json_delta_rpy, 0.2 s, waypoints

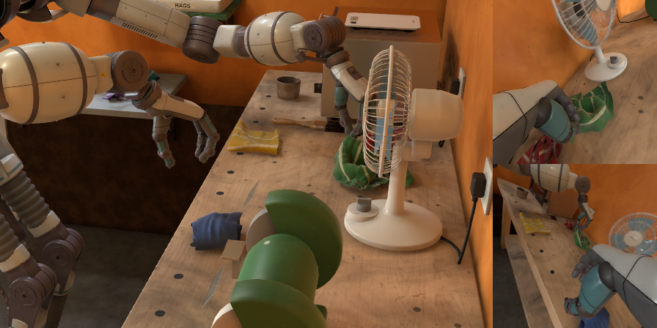R 572 -248 992, 6 5 -100, 82 57 8, 50, tips 22 23 153, 30 93 155, 6 93 154. L 920 76 953, 0 0 -100, -86 51 0, 0, tips 22 -52 150, 30 -69 153, 6 -70 153. Base. Camera 956 -1598 1614, -16 89 -42, 98 18 1

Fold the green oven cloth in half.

{"right": {"position": {"x": 0.0, "y": 0.0, "z": -0.1}, "grip": 0.41, "thumb": {"thumb_x": -0.1, "thumb_y": -0.5, "thumb_z": 0.2}, "index": {"index_x": 0.0, "index_y": 0.1, "index_z": 0.0}, "middle": {"middle_x": 0.0, "middle_y": -0.1, "middle_z": 0.0}}, "left": {"position": {"x": -9.9, "y": -1.0, "z": 1.0}, "thumb": {"thumb_x": 0.4, "thumb_y": -2.6, "thumb_z": -0.9}, "index": {"index_x": -0.1, "index_y": 2.2, "index_z": -0.7}, "middle": {"middle_x": 0.0, "middle_y": 0.1, "middle_z": 0.0}}, "base": {"forward": 0.0, "left": -0.2, "turn_left": 0.0}}
